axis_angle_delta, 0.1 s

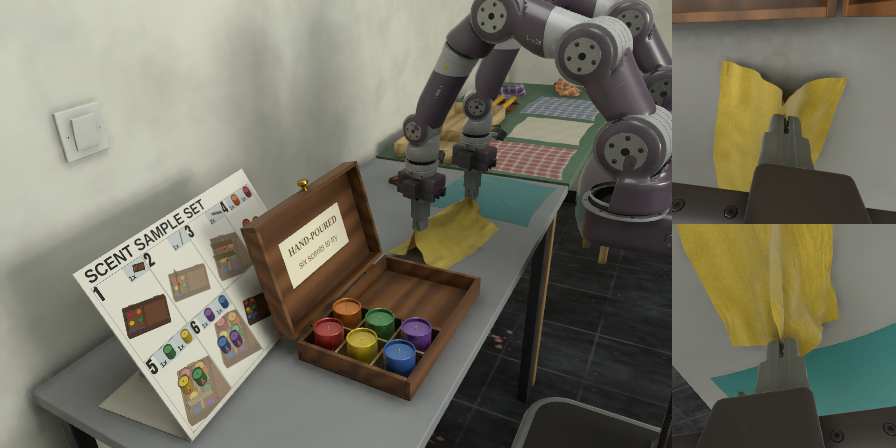R 412 -82 86, 1 1 -100, 98 -21 1, 2. L 457 125 87, 2 -1 -100, 98 -22 2, 2. Base. Camera 10 1146 650, 49 -75 -45, -85 -52 -6

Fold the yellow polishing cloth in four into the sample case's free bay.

right position: -2.1 1.2 2.9; rotation: 0.05 0.06 -1.00 7.0; gripper: 0.2
left position: 0.5 0.4 2.9; rotation: 0.00 0.01 -1.00 7.0
base: 0.0 0.0 0.0
